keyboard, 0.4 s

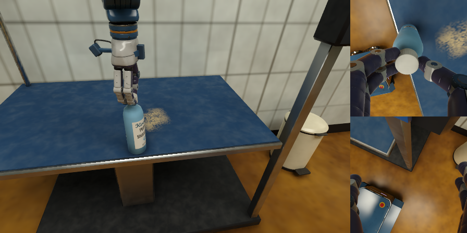R 548 133 475, -32 86 39, 79 2 62, 126, tips 0 -75 146, 12 74 147, -12 74 147. L -107 250 453, 0 100 0, 12 0 99, 21, tips 0 19 145, 12 -19 146, -12 -19 146. Camera 441, 2 57 82, 100 -3 0

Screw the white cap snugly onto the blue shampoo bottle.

L> f9 s1 e25 x15 middle 0 1 0
